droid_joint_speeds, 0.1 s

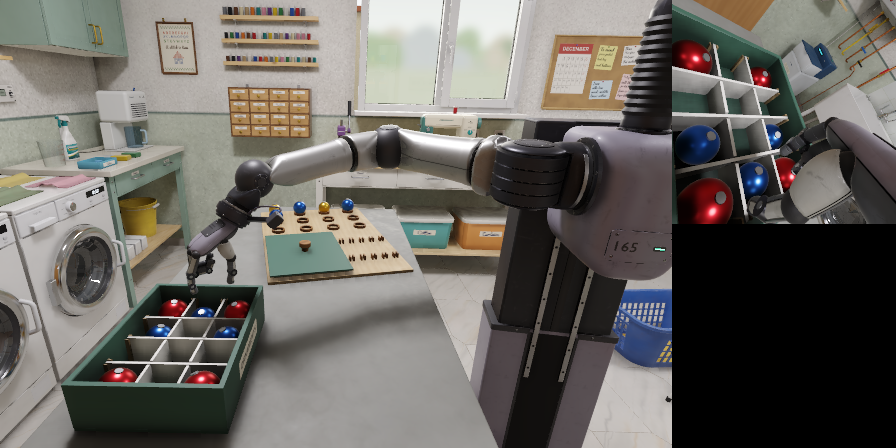R joints 85 132 85 86 -85 -44 -2, 162 -677 988, 0 0 -100, 71 -71 0, 34, tips 13 8 104, 12 71 106, 5 36 62, -8 34 56. Torso joints 823. Base. Camera 702 -361 1315, -93 -16 -34, -18 98 2

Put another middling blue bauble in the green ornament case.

[0.01, -0.01, -0.01, -0.02, 0.01, 0.00, -0.02, 0.58, 0.000, 0.000, 0.000, 0.000, 0.000, 0.000, 0.000, 0.000, 0.000, 0.000, 0.000, 0.000, 0.000, -0.167, -0.024, -0.01]
